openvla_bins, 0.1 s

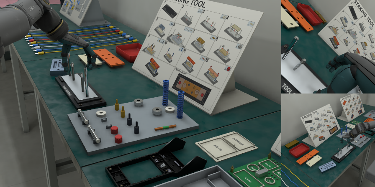R -186 -80 987, -1 91 41, 90 -18 41, 58, tips 13 4 104, 18 75 106, 3 74 106. Base. Camera 434, 1 -91 -42

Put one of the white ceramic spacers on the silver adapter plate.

135 128 113 130 128 128 116 128 128 128 128 126 128 128 127 128 128 128 128
